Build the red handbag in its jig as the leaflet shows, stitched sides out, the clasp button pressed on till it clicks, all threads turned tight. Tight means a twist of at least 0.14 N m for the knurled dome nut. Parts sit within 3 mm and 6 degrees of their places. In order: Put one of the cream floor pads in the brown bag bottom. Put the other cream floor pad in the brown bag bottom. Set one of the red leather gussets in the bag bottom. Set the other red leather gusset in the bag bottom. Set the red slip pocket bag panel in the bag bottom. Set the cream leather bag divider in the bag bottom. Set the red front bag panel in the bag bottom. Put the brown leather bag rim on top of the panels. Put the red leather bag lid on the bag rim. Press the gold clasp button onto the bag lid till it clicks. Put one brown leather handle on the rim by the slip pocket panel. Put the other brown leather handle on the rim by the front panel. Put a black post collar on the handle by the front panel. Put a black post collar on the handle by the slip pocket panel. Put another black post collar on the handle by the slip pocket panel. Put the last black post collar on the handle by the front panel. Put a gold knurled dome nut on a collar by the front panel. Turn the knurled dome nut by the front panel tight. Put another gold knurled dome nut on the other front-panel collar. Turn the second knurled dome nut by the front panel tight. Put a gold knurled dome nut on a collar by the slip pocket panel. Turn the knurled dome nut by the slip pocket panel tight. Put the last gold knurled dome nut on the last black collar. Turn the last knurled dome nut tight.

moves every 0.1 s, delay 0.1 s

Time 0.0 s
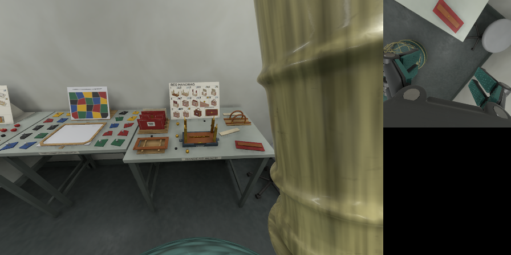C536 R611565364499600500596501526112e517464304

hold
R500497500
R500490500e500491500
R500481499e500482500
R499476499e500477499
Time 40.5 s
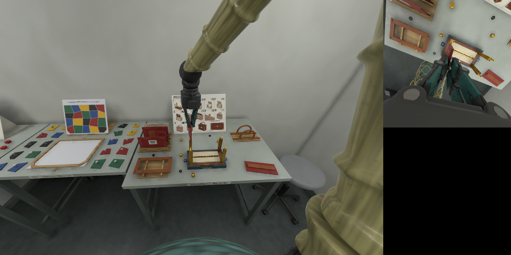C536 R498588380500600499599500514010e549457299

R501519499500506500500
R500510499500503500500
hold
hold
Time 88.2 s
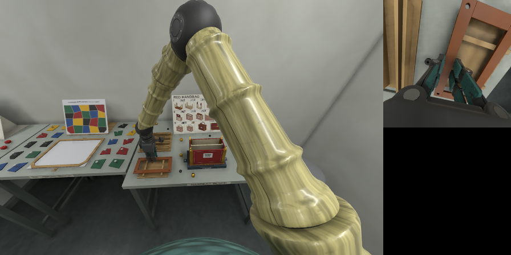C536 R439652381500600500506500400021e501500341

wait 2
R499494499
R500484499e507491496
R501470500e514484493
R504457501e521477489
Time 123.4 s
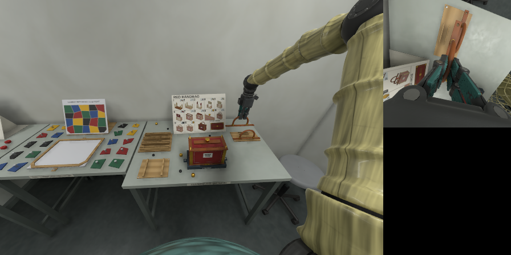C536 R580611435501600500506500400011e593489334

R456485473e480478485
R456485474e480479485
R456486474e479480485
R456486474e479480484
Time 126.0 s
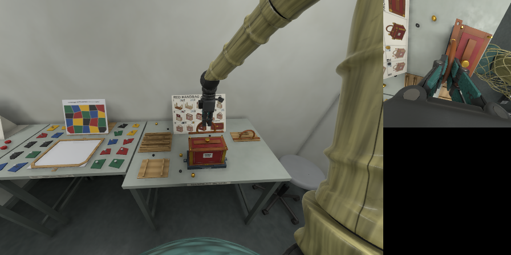C536 R520598398501600500506500400011e560465314

R500501490
R501503490500500501500
R500505493
R499506497e503502503
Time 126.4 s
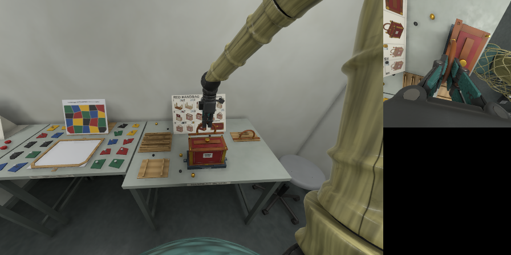C536 R520599395500600500507500400011e561464313

R499507499
R500507500
R500507501
R499508501
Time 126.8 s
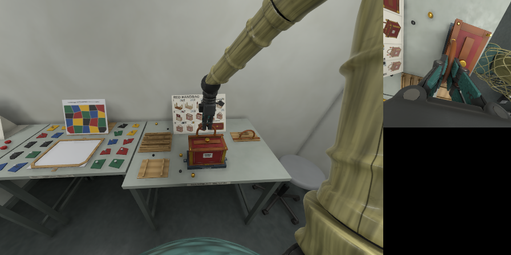C536 R520602394500600500507500400011e561465314

R499509500
R500506500
hold
hold
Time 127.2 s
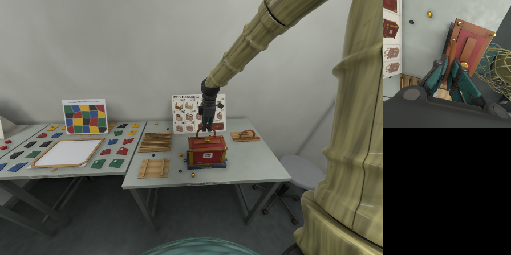C536 R520605395500600500506500400011e561466316

R499500500500500500519
hold
hold
hold
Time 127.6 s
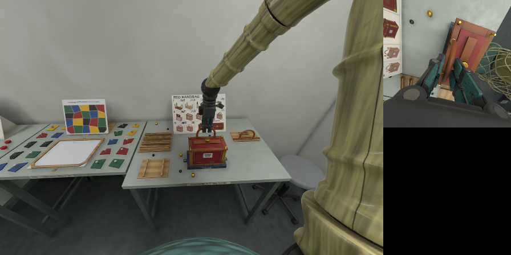C536 R520605395499600500506500400030e561466316

R500498500
R500491500
R500483500
R500479499
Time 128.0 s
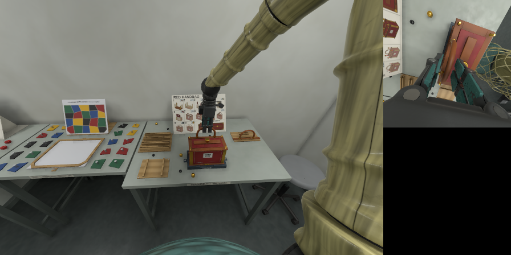C536 R520604395500600500506500400030e561466315

R501480500e506495490
R504481502e509497491
R511482505e511498492
R523489511e516501498
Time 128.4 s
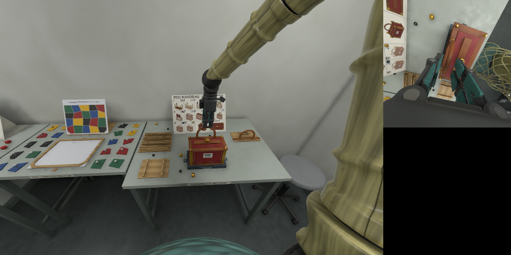C536 R521595395500600500506500400030e564464311

R534499516e521506505
R541509520500500499500e523510511
R544515521
R544516520
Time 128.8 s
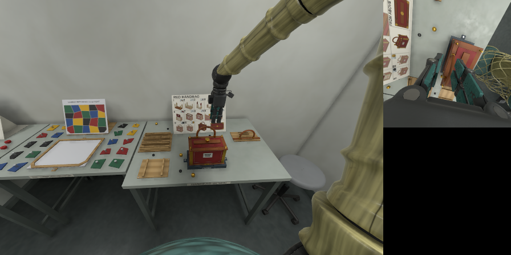C536 R536595402500600500506500400030e575467314

R544516520e523514514
R545516520e524516514
R545516521e523516514
R544517521e522516514
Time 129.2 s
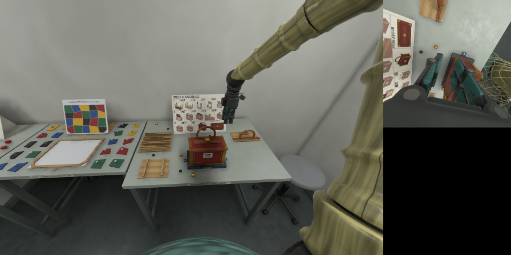C536 R556602411500600499507499400030e585474320

R543516520e521517514
R544516520501500499500e521518512
R544516520e521520512
R544516520e520521513
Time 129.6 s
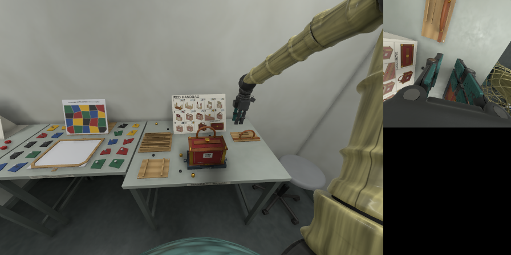C536 R573608419500600500507500400030e593480325

R544517520e520521513
R543519520e519523514
R540522519e518524515
R531525515e513522515
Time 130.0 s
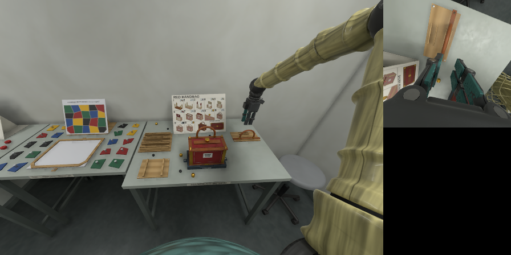C536 R594617430500600500507500400030e605493332

R520526509501500499500e508519513
R509520504e504513509
R502511501e501506505
R499504499e499502503
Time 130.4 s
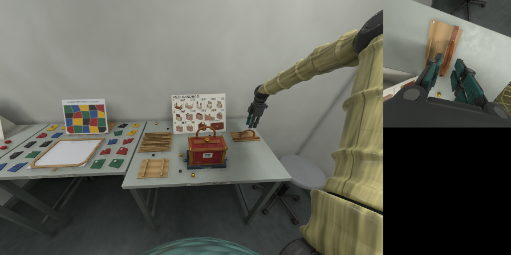C536 R602627433500600500507500400030e607499335

R498501499e499500501
Re499500500
hold
hold
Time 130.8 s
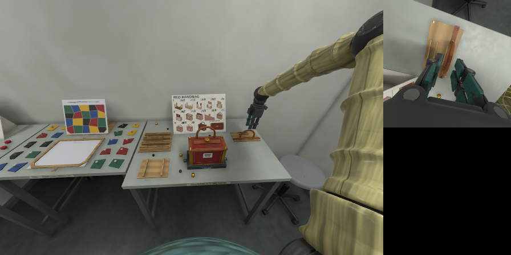C536 R602628433501600500507500400030e607499336

hold
hold
R499498499
hold
hold
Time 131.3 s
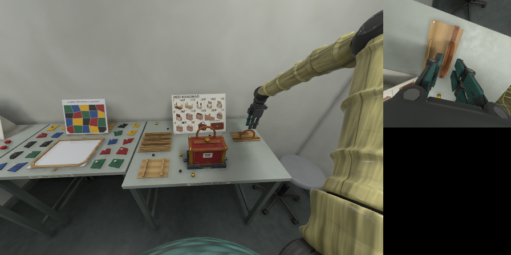C536 R602628433501600500507500400030e607499336

hold
R497507498499500499500
R496514497
R496520498
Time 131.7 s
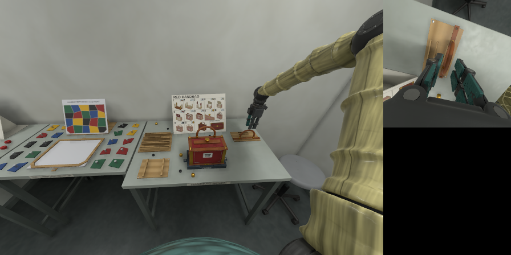C536 R601630433501600500507499400030e605499338

R499522499
R500518499e502509507
R500510499e503505503
R499503499e501502501
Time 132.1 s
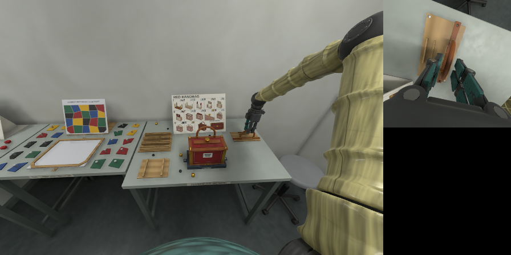C536 R601637432501600499507499400030e605503340

R499500499
hold
hold
hold
hold
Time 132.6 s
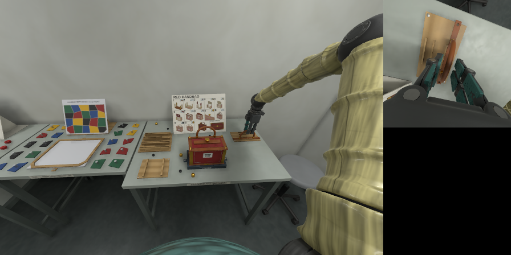C536 R601639432501600500507499400030e605503341

R499499500500501500470
hold
hold
hold
